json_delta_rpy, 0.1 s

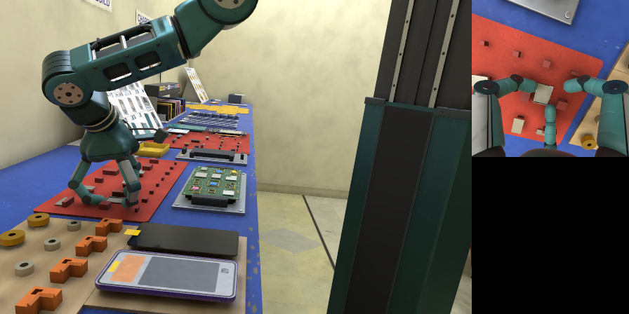R 450 -144 6, -14 1 -99, 58 81 -7, 47, tips 0 -32 136, 28 16 137, -27 16 136. Base. Camera 474 457 262, -38 -89 -25, -93 37 9

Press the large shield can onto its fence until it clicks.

{"arm": {"position": {"x": -0.1, "y": -1.8, "z": -0.5}}}
